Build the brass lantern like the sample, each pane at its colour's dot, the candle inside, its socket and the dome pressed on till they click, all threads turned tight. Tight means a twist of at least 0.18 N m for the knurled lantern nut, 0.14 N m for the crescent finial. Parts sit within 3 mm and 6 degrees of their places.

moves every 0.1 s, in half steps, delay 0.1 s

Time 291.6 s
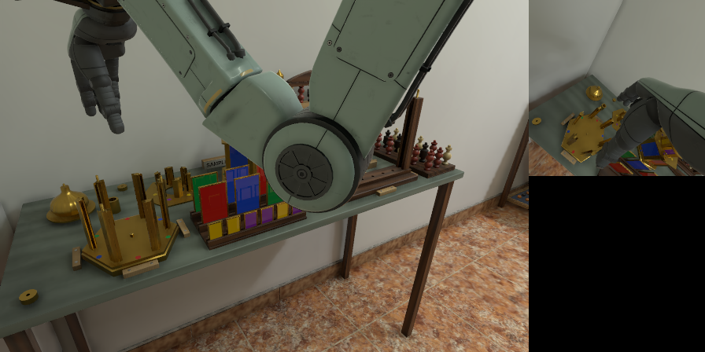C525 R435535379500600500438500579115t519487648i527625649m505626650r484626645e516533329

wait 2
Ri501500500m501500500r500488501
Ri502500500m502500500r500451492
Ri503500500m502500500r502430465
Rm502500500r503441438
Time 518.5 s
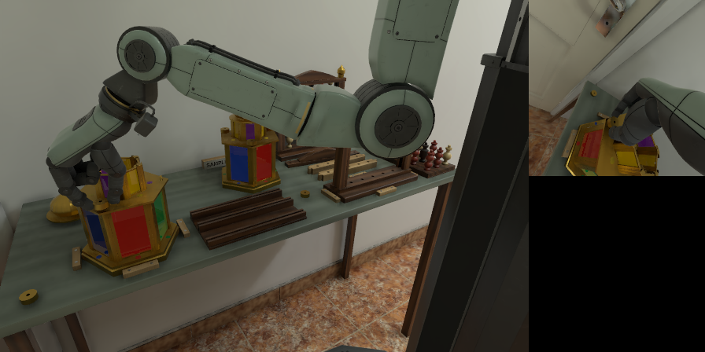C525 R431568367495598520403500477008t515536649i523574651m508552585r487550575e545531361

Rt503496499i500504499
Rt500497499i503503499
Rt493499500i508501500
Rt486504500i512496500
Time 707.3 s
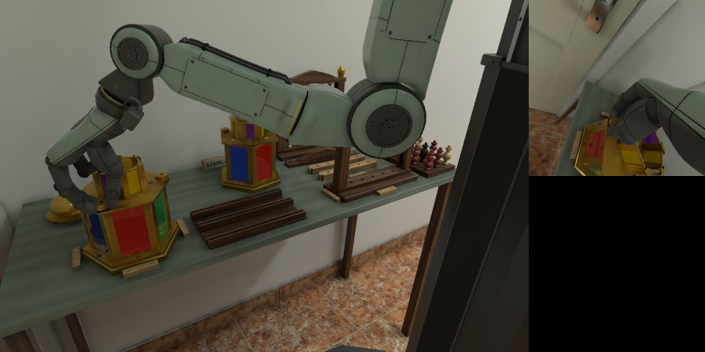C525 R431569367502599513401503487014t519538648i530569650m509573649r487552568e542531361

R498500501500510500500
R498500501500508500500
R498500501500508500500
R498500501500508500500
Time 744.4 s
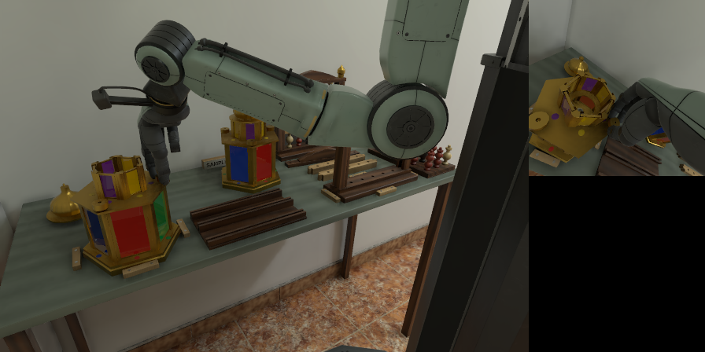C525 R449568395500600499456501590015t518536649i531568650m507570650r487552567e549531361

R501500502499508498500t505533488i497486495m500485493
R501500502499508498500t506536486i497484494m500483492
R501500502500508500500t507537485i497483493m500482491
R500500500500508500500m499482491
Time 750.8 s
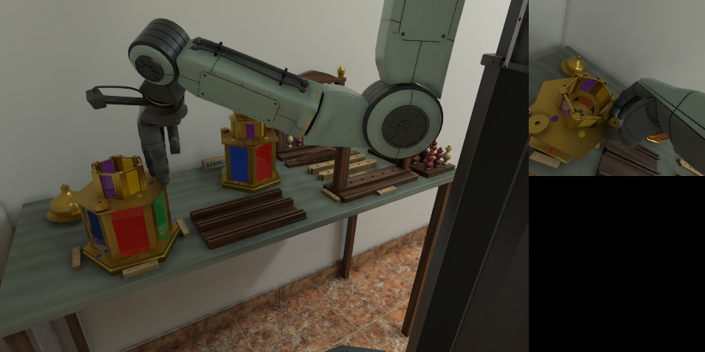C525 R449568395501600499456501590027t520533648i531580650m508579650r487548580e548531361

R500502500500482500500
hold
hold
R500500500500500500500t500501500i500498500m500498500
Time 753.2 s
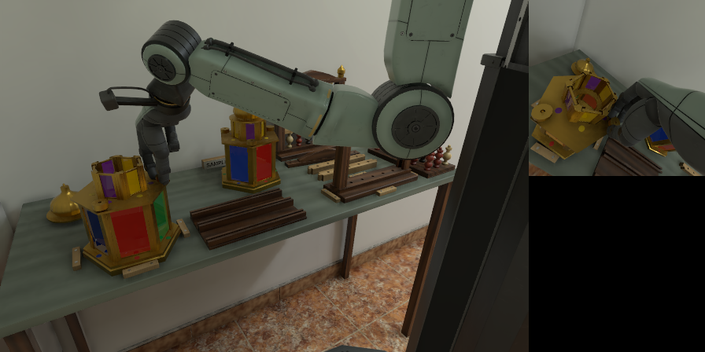C525 R449568395500600499448501585015t520536648i531569650m508571650r487551568e551531360

R500500500500510500500
R501500502500510500500t503529490i497487495m499486493
R501500502499508498500t503527490
R501500502499508498500t503527491
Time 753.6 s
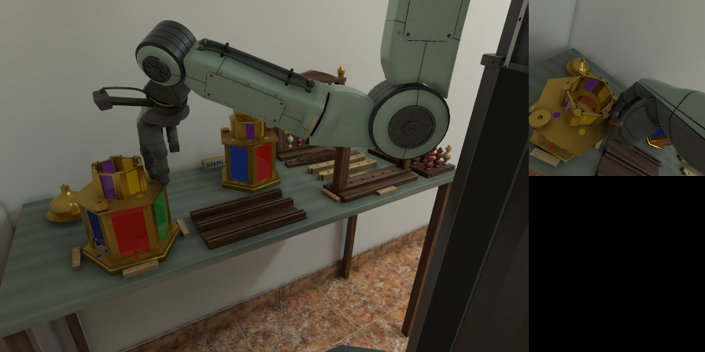C525 R448568395500600499454501589015t519536648i531569650m508571650r487551567e549531361

R501500502500508500500t504530489i497486495m500485493
R503500501500508500500t505534487i497485494m500483492
R503500501500508500500t506536486m499482491
R501500502500508500500
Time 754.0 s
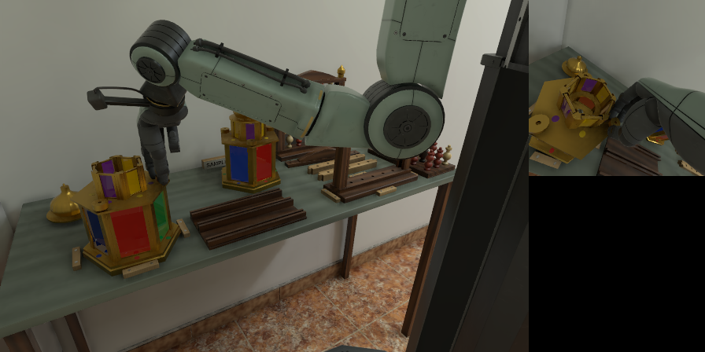C525 R448568395500600499459501591014t518536648i531568650m508572650r487551567e548531361

R501500502500510500500
R503500501500510500500
R501500502499508498500
R501500502499508498500
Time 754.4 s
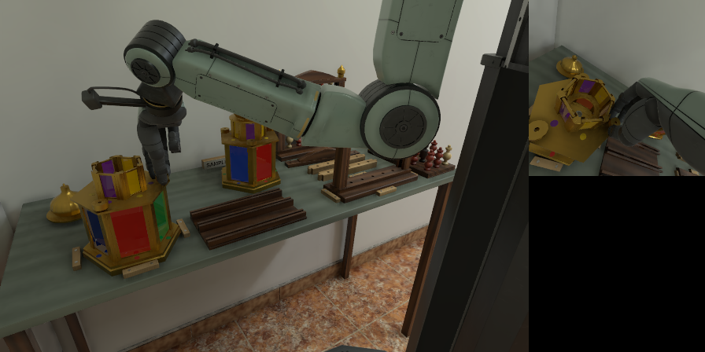C525 R448568395500600499465501594014t517537648i532568649m507572650r487551567e546531361

R503500501500508500500
R503500501500508500500
R501500502500510500500
R501500502500510500500t508535486
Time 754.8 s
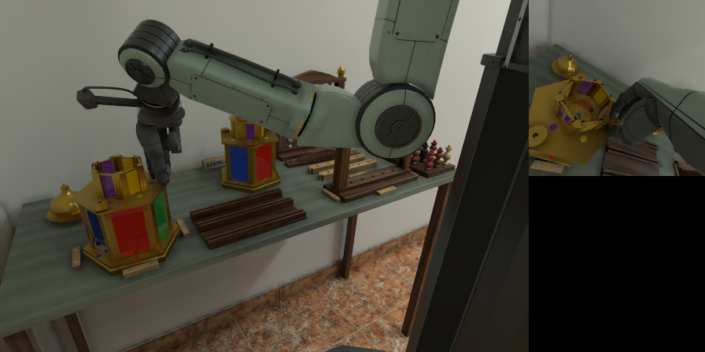C525 R448568395500600499471501596013t517537648i532567649m507572650r487551567e545531361

R501500502500508500500
R501500502500508500500
R501500502500508500500
R501500502500508500500
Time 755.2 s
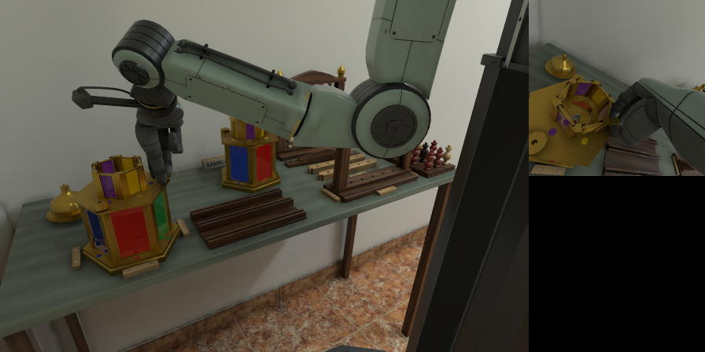C525 R449568395500600499477501597013t516538648i532567649m506571649r487551567e543531361

R499500503499508498500t510534486i496485494
R499500503499510498500
R501500502500510500500
R501500502500508500500
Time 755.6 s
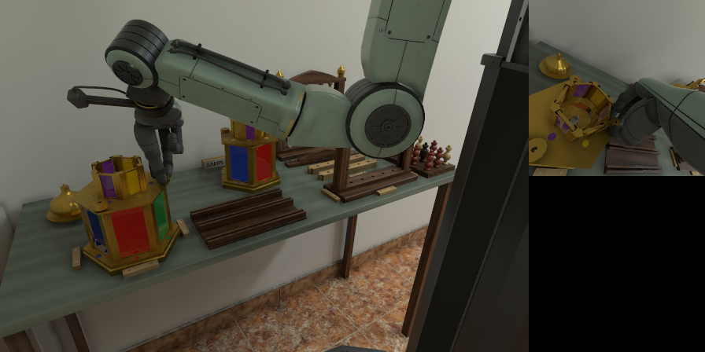C525 R448568395500600499483501599012t516538648i532567649m506571649r487551567e541531361

R502500503500508500500
R502500503500508500500t512534486i496485493m500482491
R501500502500510500500
R500500504500510500500
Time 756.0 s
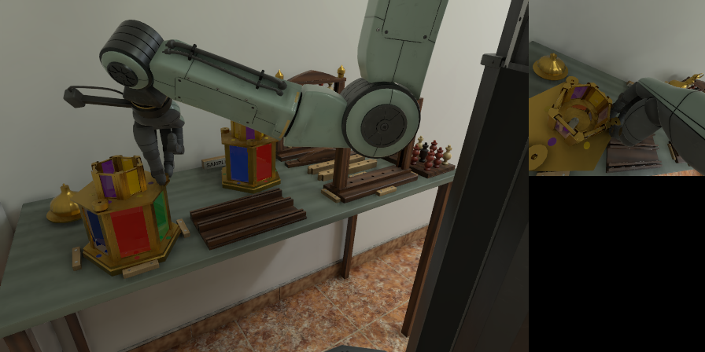C525 R448568395500600499489501599012t516538648i532567649m506571649r487551567e540531361

R500498504500510500500
R502498503500510500500
R502500503500510500500
R502498503500508500500t513535486
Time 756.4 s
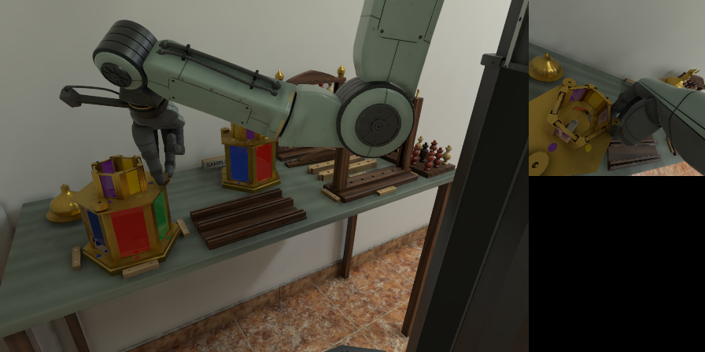C525 R448569395500600499496501600011t516538648i532566649m506571649r487551567e538531361

R502498503499508498500
R502500503499510498500
hold
R502498503t515535485
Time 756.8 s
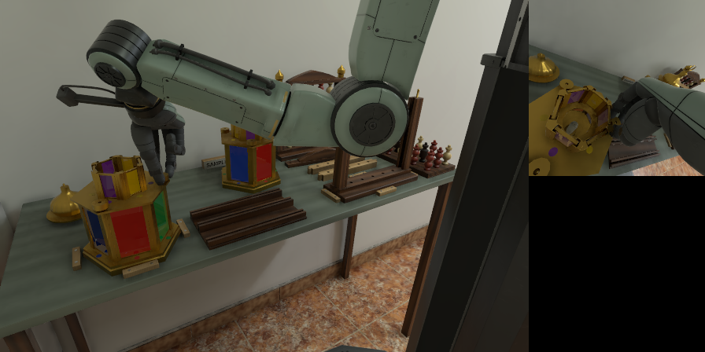C525 R448569395500600499501501600011t515538648i532566649m506571649r487551567e536531361

hold
hold
R501500502500500500500
hold
hold
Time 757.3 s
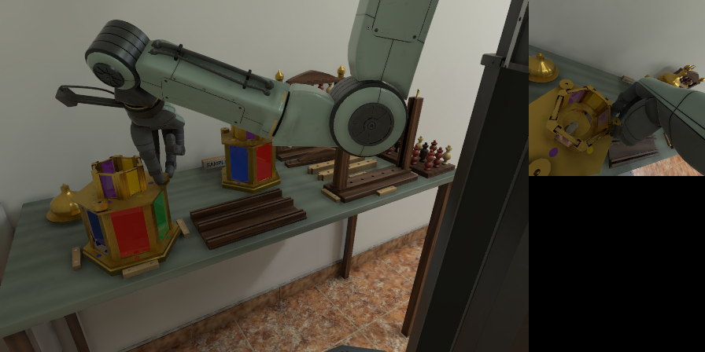C525 R448569395500600499501501600011t516538648i532566649m506571649r487551567e536531361

hold
Rt510522493i497491497m501488495
Rt502504499i499499499m500498499
Rt500499500i500501500m499500500
R501500502m499500500
Rt501500500i500501500m500501500
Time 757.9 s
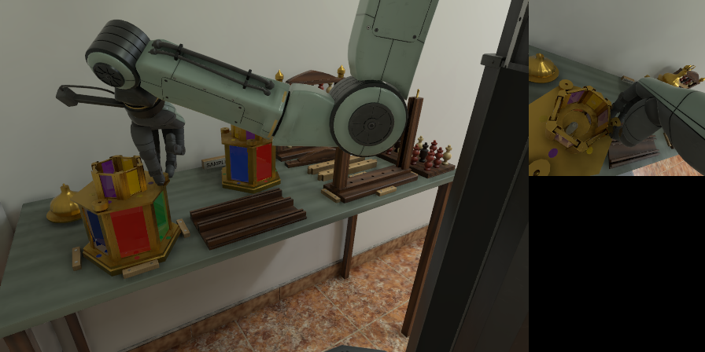C525 R448569395500600499501501600015t515536648i532567649m506572650r487551567e536531361

Rt501500500
Rt501497500i500504500m500504500
Rt503495500i500511500m501506500r500498505
Rt504496500i499512500r500497507
Rt503500501i499508501m502503500r500497508
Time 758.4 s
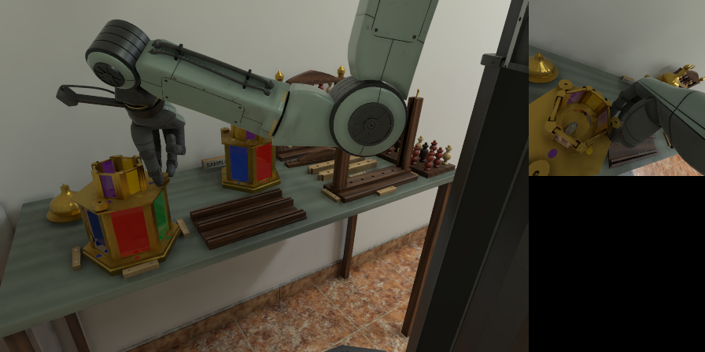C525 R449569395500600499502501600025t517532648i532575649m506577650r487550570e536531361

Ri499502501r500499507
Rr500500505
Rt501501500
Ri499499500r500500502
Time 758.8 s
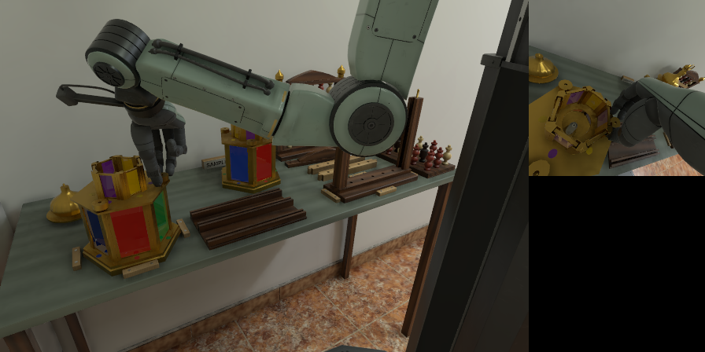C525 R448568395500600499502501600028t519532649i531580650m508579650r487548579e536531361

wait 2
R500498500500488500500
R501498502500474500500
R501498502501468502500
R500496500501468502500
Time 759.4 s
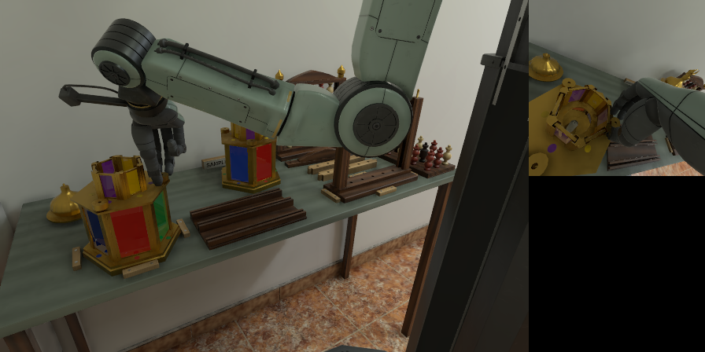C525 R449568395501600499492501600027t519533649i530579650m508579650r487548580e538531361

R502498499500468500500
R502500499498468501500
R500502500498468501500
R500500500500468500500
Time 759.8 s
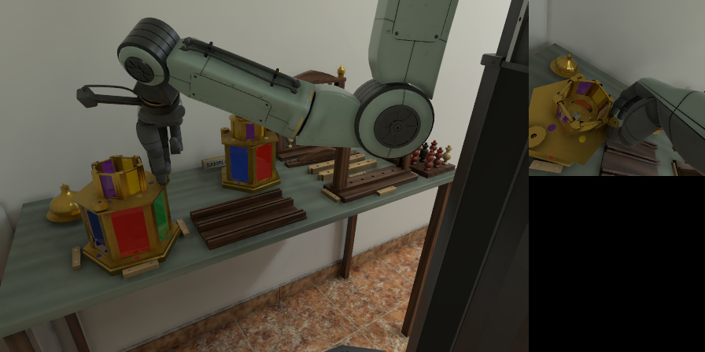C525 R449568395501600499468502595027t519533649i530579650m508579650r487548580e545531361

R500502500501468502500
R502502499501470502500
R502502499500482500500
hold
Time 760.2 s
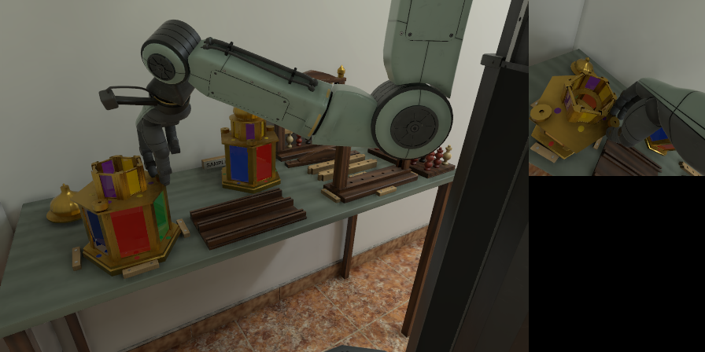C525 R449568395501600499446501584027t520533649i530579650m508579650r487548580e551531360

hold
Rt500502500i500499500m500498500
Rt500505500i500496500m500495500
Rt500505500i500495500
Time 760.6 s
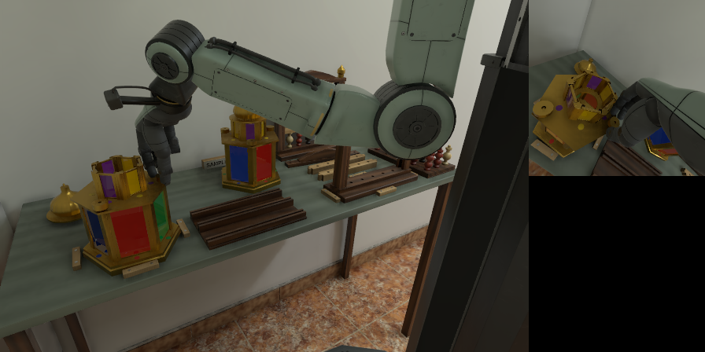C525 R449568395501600499444501583027t520533649i530579650m508579650r487548580e552531360

Rt500500499i500495500m500495500
Rt500499500i500495500m500495500
Ri500495500m500495500
Rt500501500i500499500m500499500
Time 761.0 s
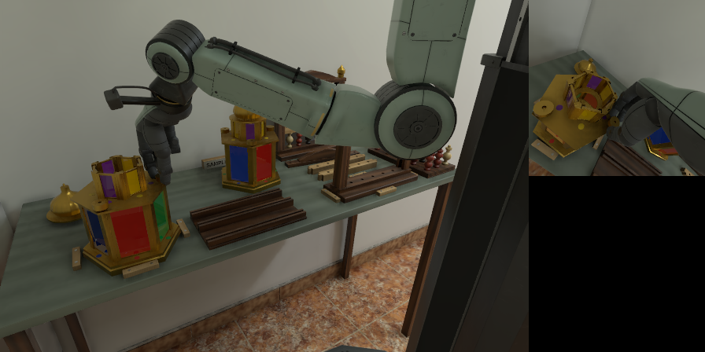C525 R449568395501600499444501583020t519534649i530573650m508573650r487548580e552531360

Rt501516496i499495498m500495497r500500498
Rt503530490i498489495m499489494r500500496
Rt504538484i497483493m499484491
Rt504536485m499484492r500500496
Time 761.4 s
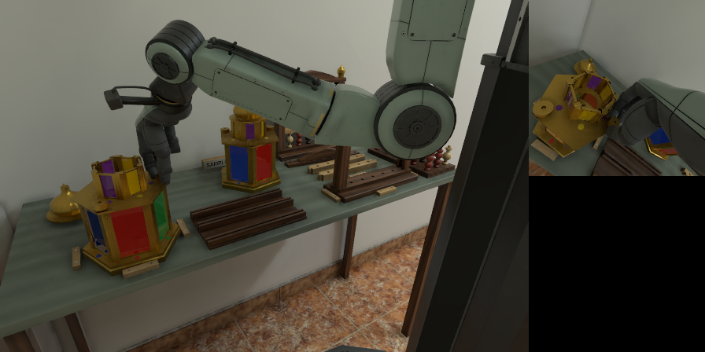C525 R449568395501600499444501583016t520536648i530571650m508571650r487548578e552531360

Rt504536485i497482493m499483492r500500497
Rr500500497
Rr500501497
hold
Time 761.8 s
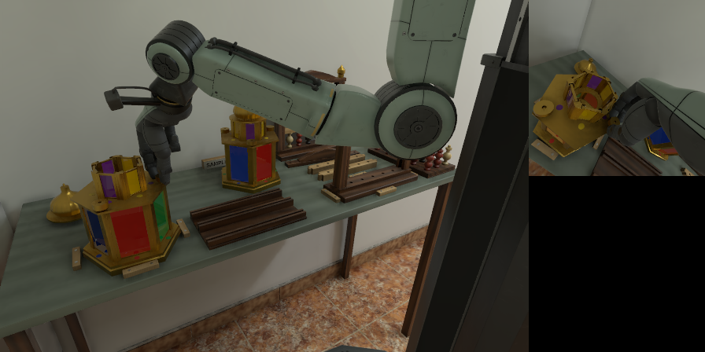C525 R449568395501600499444501583015t519537648i530571649m508571649r487548573e552531360

R499500503500502500500i498482493r500501497
R499500503500506500500
R498500501500508500500r500501497
R498500501500510500500
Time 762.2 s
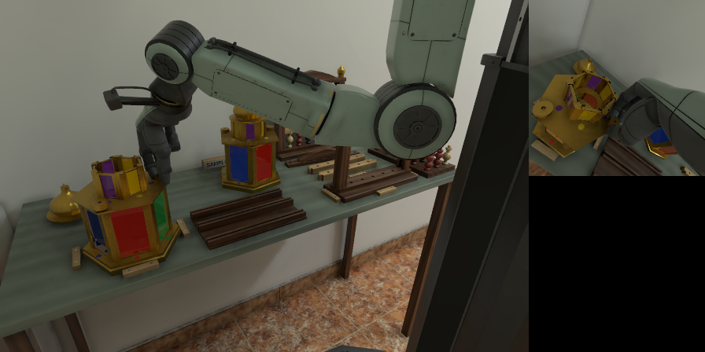C525 R449568395501600499445501584015t519537648i531571649m508571649r487549570e551531360

R499500503500510500500
R499500503500508500500t505536485i496484494r500502499
R499500503500508500500
R499500503500508500500
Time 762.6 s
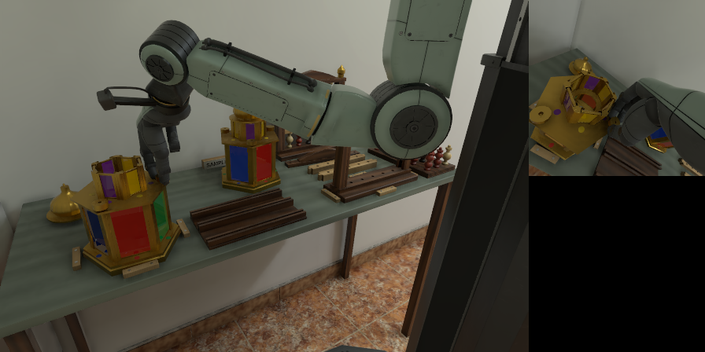C525 R449568395500600499451501587015t519537648i531570649m508571649r487551568e550531361

R501500502500510500500
R501500502500510500500
R501500502500508500500
R501500502500508500500
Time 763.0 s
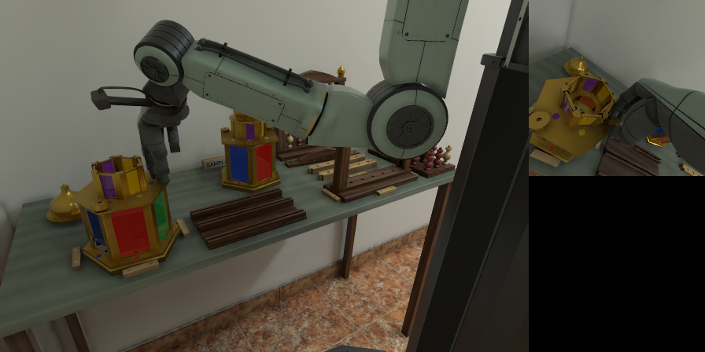C525 R449568395500600499456501590015t518537648i530570649m508572650r487552567e549531361

R501500502499510498500
R501500502499510498500
R502500503500510500500
R502500503500510500500
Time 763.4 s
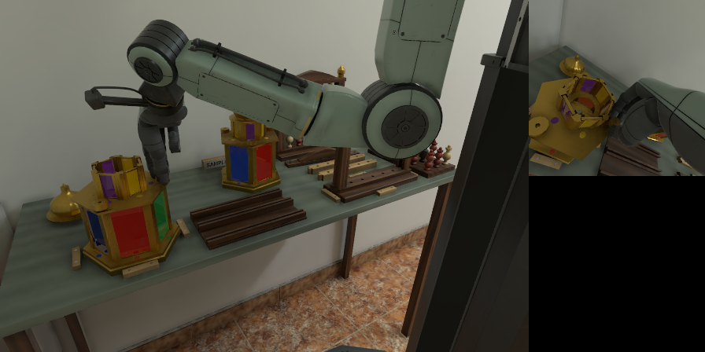C525 R448568395500600499462501592015t517537648i530569649m508572650r487552567e547531361

R502500503500508500500t508536485m498481491
R502500503500508500500
R502500503499510498500
R502500503499510498500
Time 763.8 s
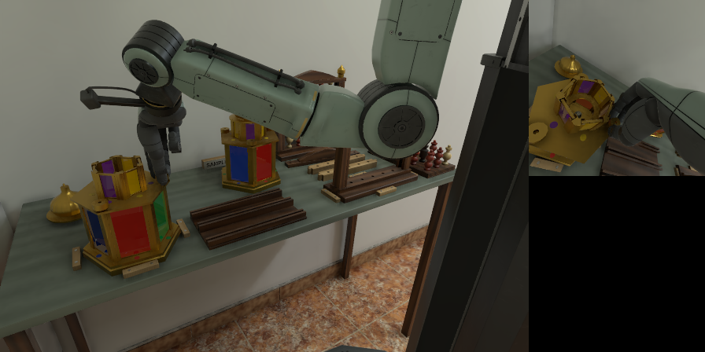C525 R448568395500600499467501595014t518537648i530569649m506571650r487552567e546531361

R502500503500510500500
R502498503500510500500
R502498503500508500500
R500500504500508500500
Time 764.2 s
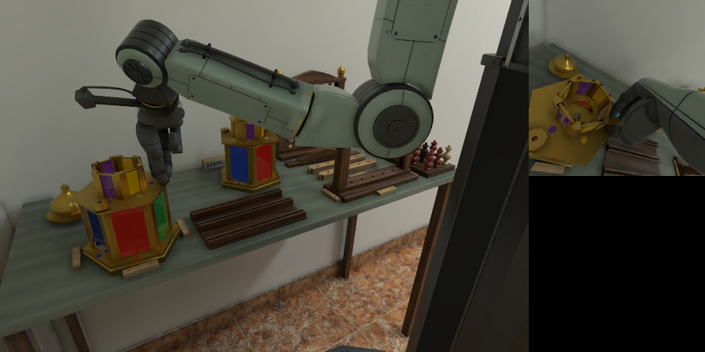C525 R449568395500600498474502597013t518538648i530569649m506570649r487552567e544531361

R502500503500510500500
R502498503500510500500
R500500504500510500500
R500500504500510500500
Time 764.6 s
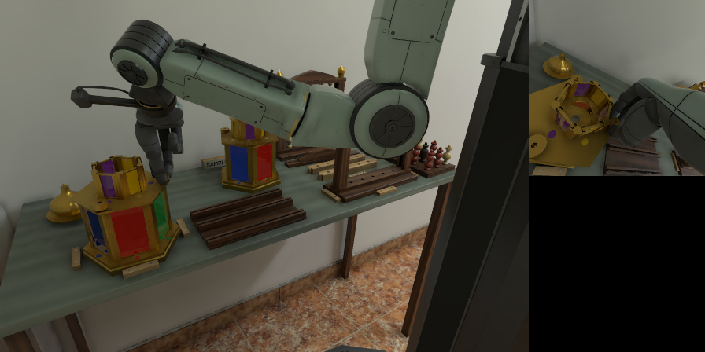C525 R449569395500600498479501598013t517538648i530569649m506570649r487552567e543531361

R502498503502510499500
R502498503501510497500t511536485
R502500503499510498500
R502498503500510500500
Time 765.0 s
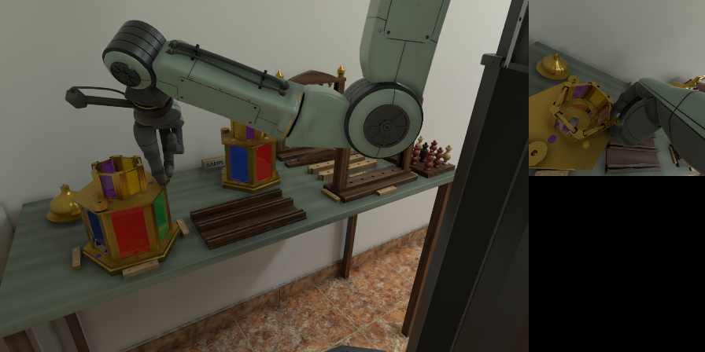C525 R448569395500600499486501599012t516538648i530568649m506570649r487552567e540531361

R502498503500510500500
R502500503500510500500
R502498503500510500500
R503498505500510500500
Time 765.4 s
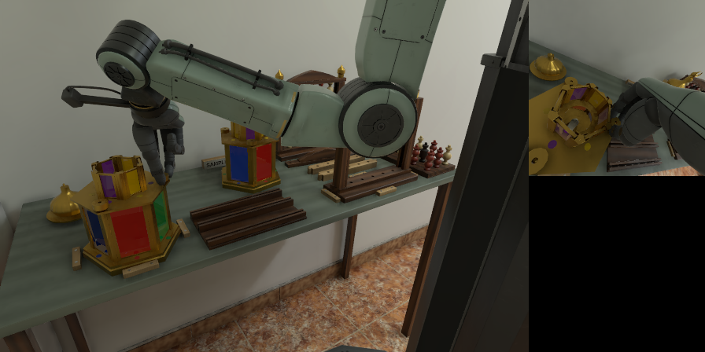C525 R448569395500600499492501600012t515538648i530568649m506570649r487552567e539531361

R503500505500510500500t513536485
R502498503500510500500
R502498503499510498500
R503500505499510498500t515536485
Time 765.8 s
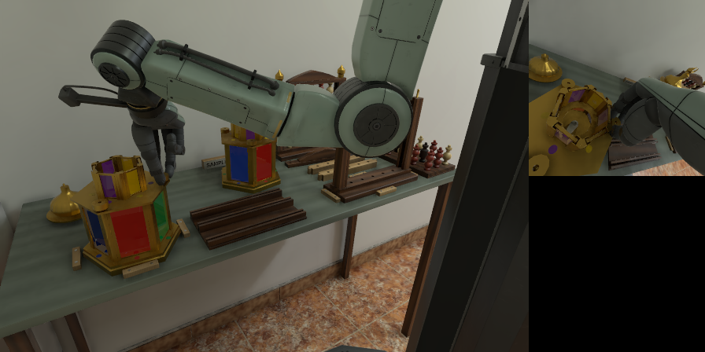C525 R448569395500600499498501600012t515538648i530567649m506570649r487552567e537531361

R503498505500508500500
hold
hold
R501500502500500500500
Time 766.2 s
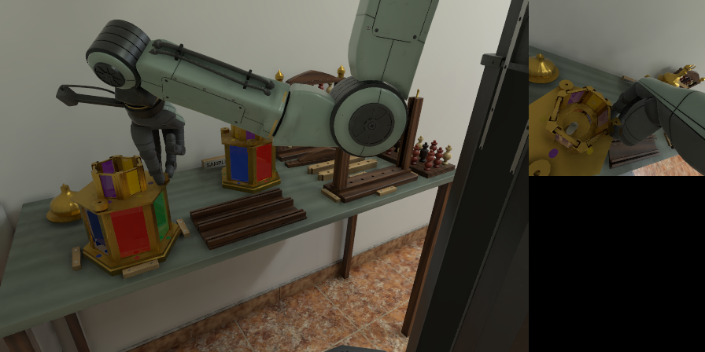C525 R448569395500600499501501600012t515538648i530567649m506570649r487552567e536531361

hold
Rt516537484
hold
R500500500500500500500
hold
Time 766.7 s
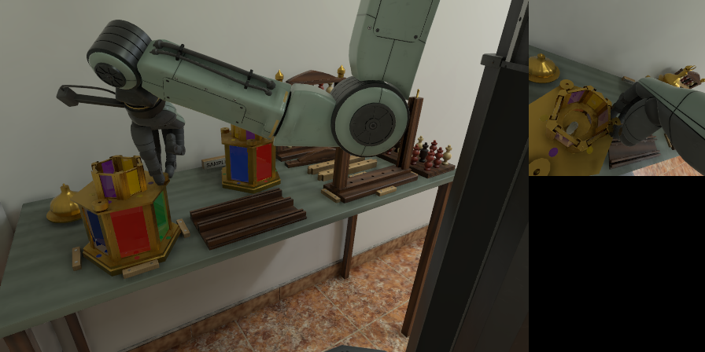C525 R448569395500600499500501600012t515538648i530567649m506571650r487552567e536531361

hold
hold
R500500500500500500500
hold
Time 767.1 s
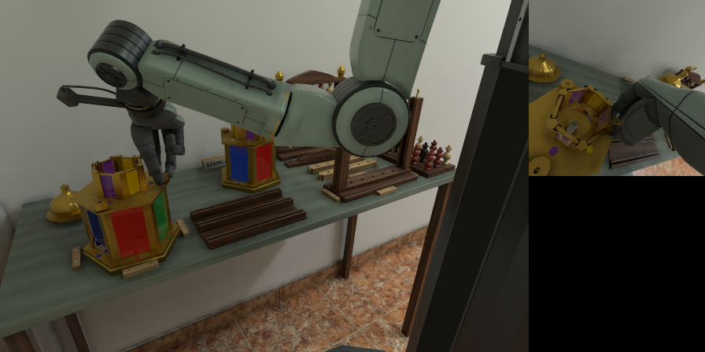C525 R448569395500600499499501600012t516538648i530567649m506571650r487552567e537531361

Rt516536485i497486494
hold
Rt512529489i498488495m501485492
Rt504512497i499495499m501494498
Rt498500500i500501500m499500500
Rt499500500m499500500
Rt500500499i499501500
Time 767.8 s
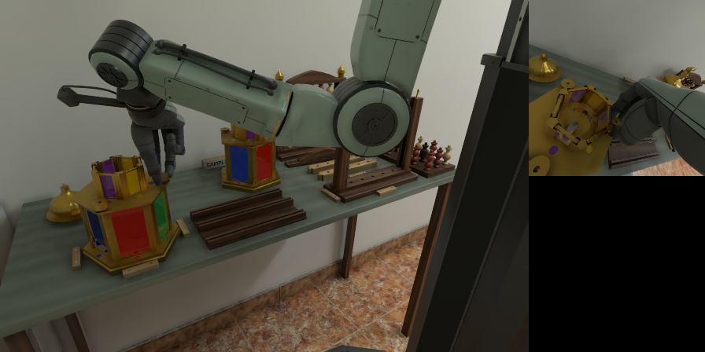C525 R448568395500600499498501600014t517537648i531568649m506572650r487552567e537531361

Rt501500500i500501500m500500499
Rt501498500i500503500m500502500
Rt501495500i500508500m501506500r500499503
Rt502496500i500510500m501507500r500499506
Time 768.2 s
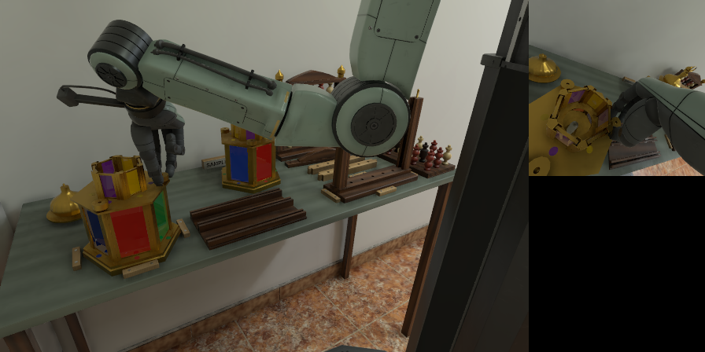C525 R448569395500600499499501600019t517535648i531571649m505574650r487552567e537531361

Rt502497500m502504500r500499506
Rt502500501i500503501m502501500r500499506
Rt502501501i500502501r500497507
Rt501505499i500501500m501498499r500498505
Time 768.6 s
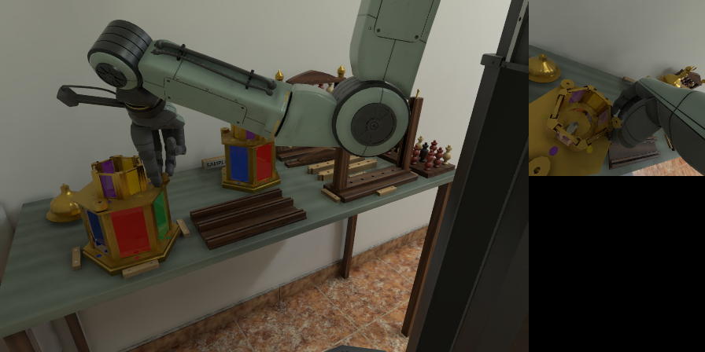C525 R448568395500600499499501600029t519531649i530579650m508579650r487550575e537531361

Rt501513497i500496499m500495498r500499500
Rt501515497i499494499m500494498r500500496
Rt500497501i500500501m500502501r500500501
Rt500495501
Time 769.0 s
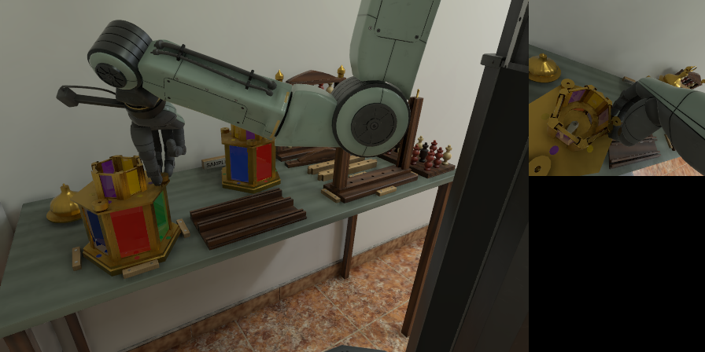C525 R448569395500600499499501600019t520538648i530575649m508576649r487548576e537531361

Rt500494501m500504501
Rm500502500
Rt500499500i501503500m500501500
R501498502500498500500t500499500i501505500m500501500
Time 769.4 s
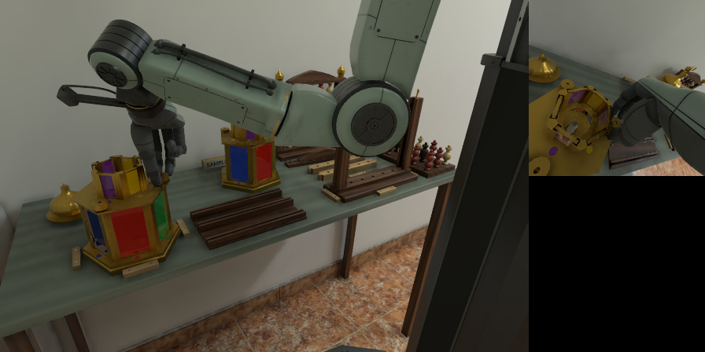C525 R448568395500600499499501600028t520532649i530578650m508580650r487548579e537531361

R503492505500496500500i501505500
R503486505500488500500i500502500
R501482502500478500500i500499500
R499478503500476500500
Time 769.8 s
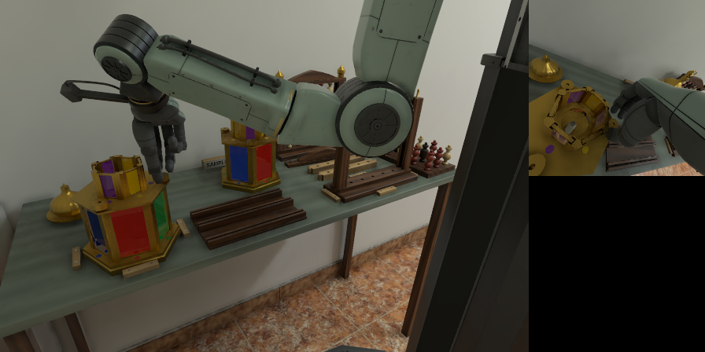C525 R449566396500600499492501600031t519531649i531582650m508581650r487548579e538531361

R499478505500476500500
R494480510500468500500
R489482518500456500500
R486486524500448500500
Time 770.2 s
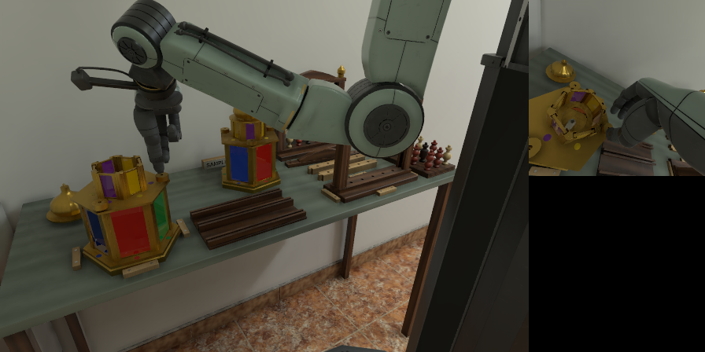C525 R448562397501600499469501595030t519531649i531581650m508581650r487548579e541531361

R484492528500444500500
R479496528501444502500
R476498527499444503500
R476500526498444501500
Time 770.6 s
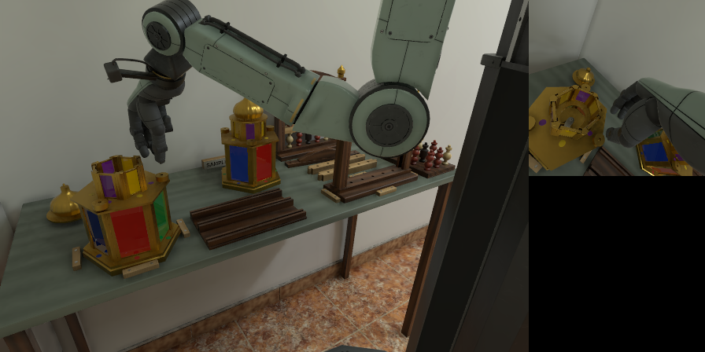C525 R444560403501600499432502574030t519531649i531581650m508581650r487548579e544531362

R474500522501444502500
R472502519501444502500
R471504517500444500500
R468502512500442500500
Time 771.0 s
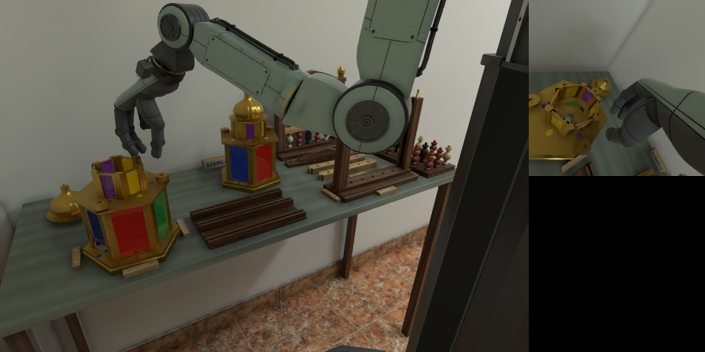C525 R438560408502600500408502538030t519531649i531581650m508581650r487548579e540531365

R465502507498442501500
R466504501498444501500
R466504497501444502500
R467502491501444502500
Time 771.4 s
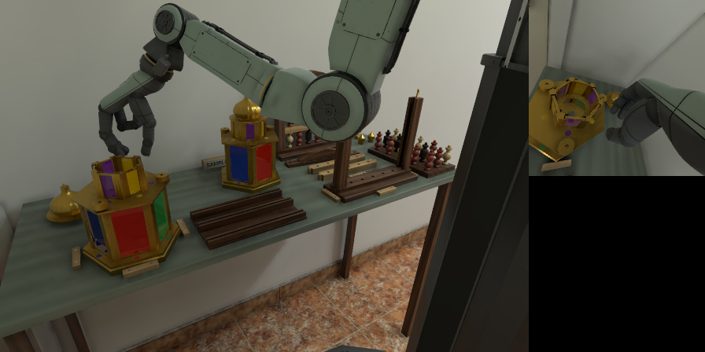C525 R430561409502600500400502495030t519531649i531581650m508581650r487548579e530529372

R469502486500444500500
R471502482500444500500
R472502479498442501500
R475502477498444501500
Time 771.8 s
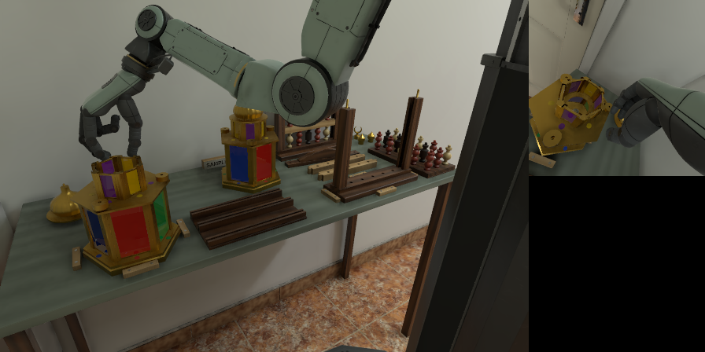C525 R423562406501600501412501453030t519531649i531581650m508581650r487548579e519525379

R477502476500444500500
R482502476500448500500
R483504478499456498500
R487508482499468498500
